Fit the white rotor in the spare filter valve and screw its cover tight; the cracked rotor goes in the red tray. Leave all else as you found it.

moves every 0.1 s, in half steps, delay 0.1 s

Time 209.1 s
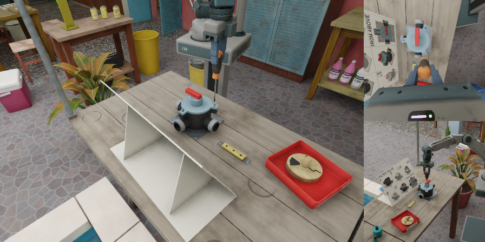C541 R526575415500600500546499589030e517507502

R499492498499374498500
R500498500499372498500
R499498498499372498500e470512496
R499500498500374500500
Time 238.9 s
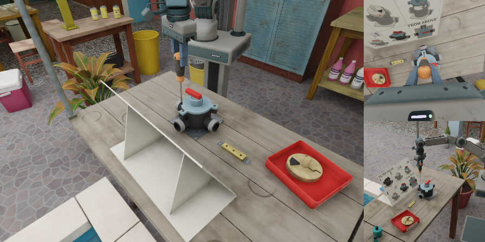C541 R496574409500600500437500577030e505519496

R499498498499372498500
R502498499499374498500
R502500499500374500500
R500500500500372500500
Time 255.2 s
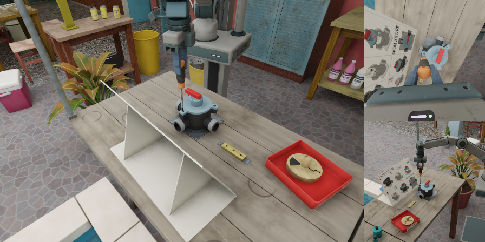C541 R496581409500600499555500583030e512517496

R500490500502560499500
R501476502502492501500
R499464502500430500500
R498466501500392500500
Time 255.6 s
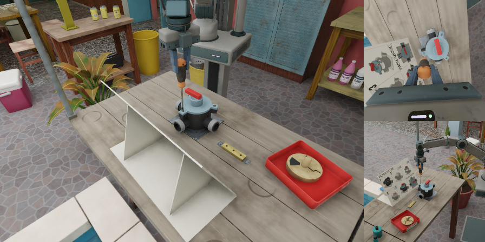C541 R496578409500600501582500558030e513518495

R498478501499376498500
R498492501499374498500
R498500501499374498500
R498500499500372500500
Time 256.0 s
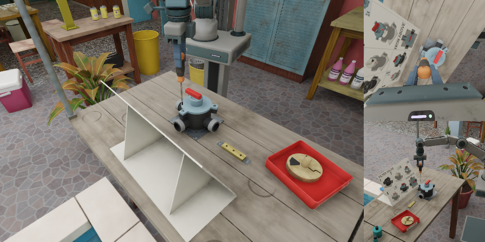C541 R496575409500600500510500600030e510518496

R499500498500372500500
R499498498499374498500
R500498500499374498500
R500498500499372498500
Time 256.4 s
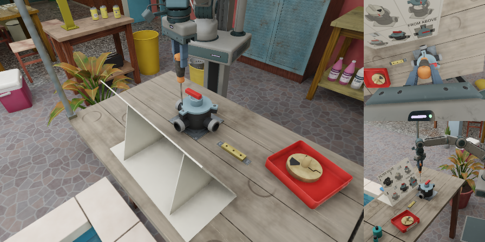C541 R496575408500600500437500577030e508519496

R502500499500372500500
R501500498500374500500e480510503
R502500499499374498500
R500498500499384498500
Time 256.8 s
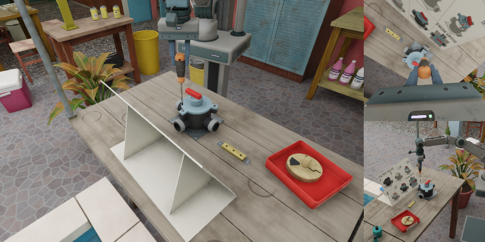C541 R496575408500600500401500488030e503521496

R500498500500424500500
R502498499500466500500
hold
hold
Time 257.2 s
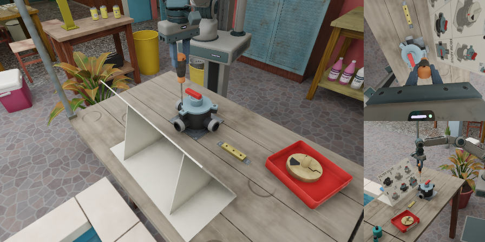C541 R496575408500600501417501445030e503522495

hold
hold
hold
R501512502498484501500
R502524501498470501500
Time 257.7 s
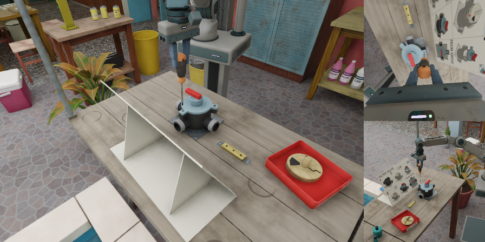C541 R496575408500600501416501445030e503522495

R502526501500472500500
R500520500502484499500
R498518501500506500500
R498516501500528500500
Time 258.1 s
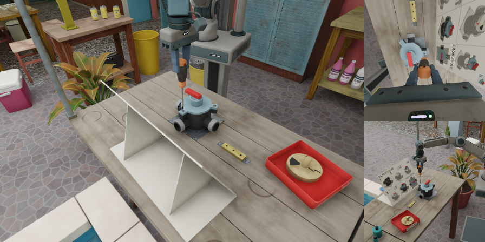C541 R496580408500600501427501432030e501522496

R499510502500548500500
R500510500502566499500
R498510501502592499500
R499510502502614499500
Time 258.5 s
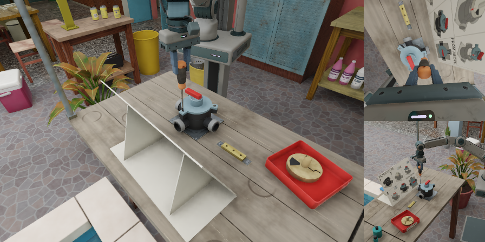C541 R496581408500600500407500464030e502521496

R501510502502626501500
R501512502502628501500
R501512502502628501500
R501512502502624499500
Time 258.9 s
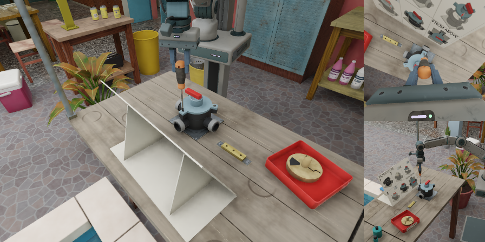C541 R496581408500600499412500547030e506519496

R501512502502606499500
R501512502502588499500
R501512502502584499500
R502512499502586499500
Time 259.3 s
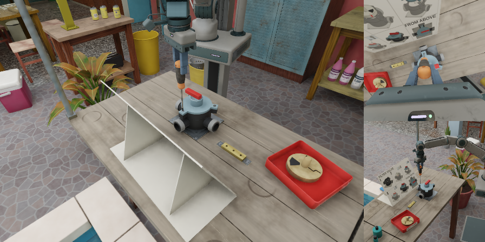C541 R496581409500600499463501593030e509518496

R502512499504576499500e505506496
R502510499502560499500e503504497
R500510500502538499500e501502498
Re501502498
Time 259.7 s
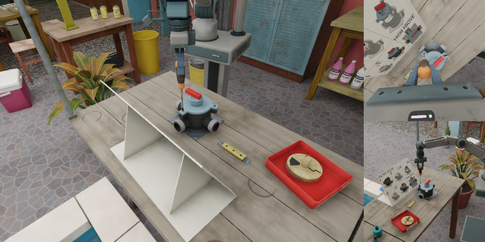C541 R496581409500600499508501600030e510518496

hold
hold
R501492502502494499500
R500476500502482499500
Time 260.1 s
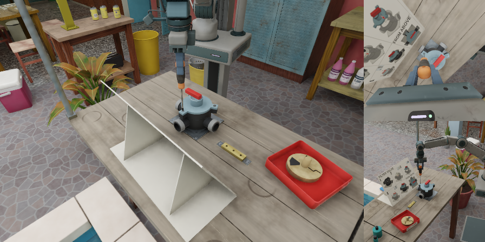C541 R496581409500600500509500600030e510518496

R501464502502460499500
R501466504500440500500
R502468506499418498500
R502464506499402498500
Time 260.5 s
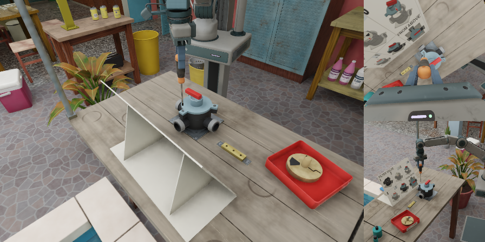C541 R496574409500600501470499595030e509517496

R502462508498394499500
R503466512498390501500
R505476519500390500500
R507486527500390500500
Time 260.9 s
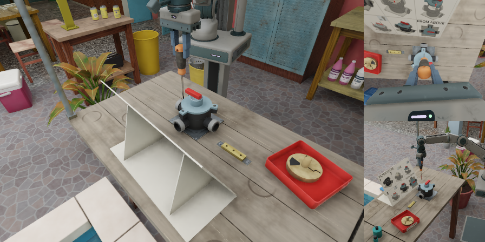C541 R497568412500600500413500548030e507514499

R511492532500390500500
R512494536500388500500
R515498537500388500500e475470538
R513500538499390498500
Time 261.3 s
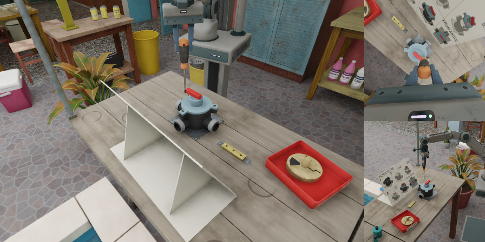C541 R499567418500600500404500473030e504507506

R511498539499390498500
R513496538502390499500
R515498537500388500500
R513500538500388500500
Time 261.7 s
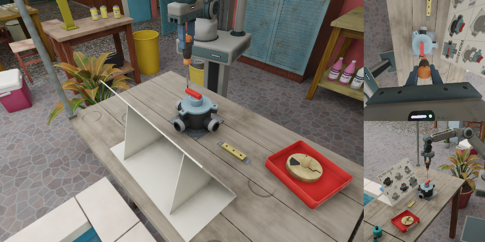C541 R502567425500600500443500418030e500503512

R511498539500390500500
R513498538500390500500
R513502532499390498500
R510510528501390498500e467500522
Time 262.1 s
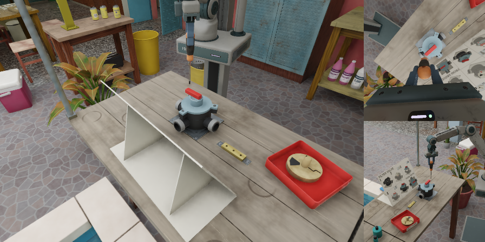C541 R504567433500600500517500401030e496499519

R508520521502390499500e463510510
R506526515500394500500
R507526509499408498500
R504522505499428498500
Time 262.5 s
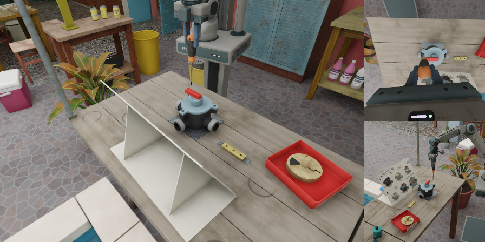C541 R506572437500600500584500446030e488501522

R502514501500458500500
R501504502500482500500
R502498501
hold
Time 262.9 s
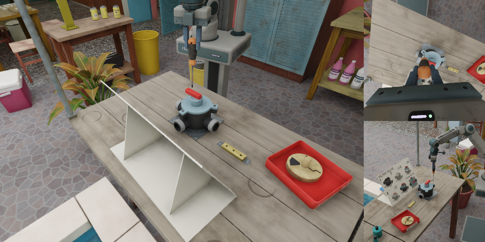C541 R506574437500600500593500463030e486502522

hold
R499512502500492500500
R497524505500486500500
R497528505500488500500
R499522502500494500500
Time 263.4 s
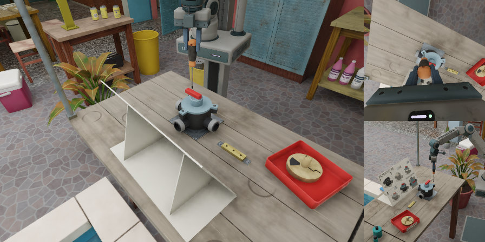C541 R506577438500600500595500469030e485503522

R501518502500510500500
R500516500500530500500
R502510499500550500500
R501510498500566500500
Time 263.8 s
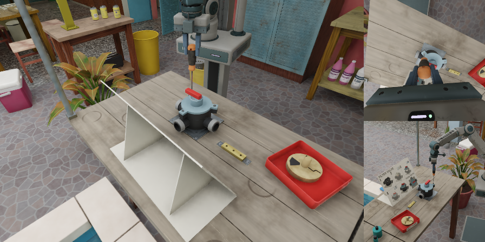C541 R506580438500600500591500458030e486503521

R499510498502590499500
R499508498502614499500
R499508498500626500500
R499508498501628502500e533486499
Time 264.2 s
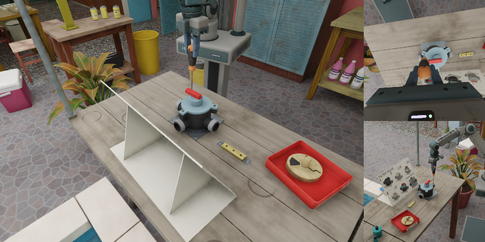C541 R506580437500600500555500416030e491500521

R498508499500628500500
R496508499500628500500
R496508501500630500500
R498508501502630501500
